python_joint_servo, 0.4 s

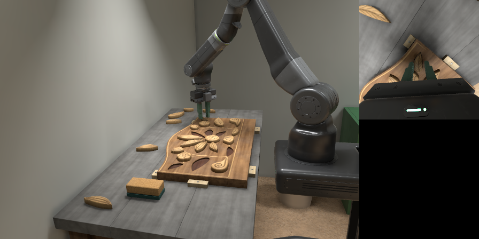R joints 25 41 89 0 50 22, 479 -265 854, 0 0 -100, -72 -69 0, 28. Torso joints 412. Base. Camera 213 954 1259, 29 -90 -32, -96 -28 -7
arm.servo_j([0.432, 0.723, 1.548, 0.002, 0.869, 0.376])
arm.gripper.move(0.028)
torso.move(0.412)
base.move(0.000, 0.000, 0.000)

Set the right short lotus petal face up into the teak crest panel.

arm.servo_j([0.567, 0.793, 1.359, -0.002, 0.989, 0.006])
arm.gripper.move(0.046)
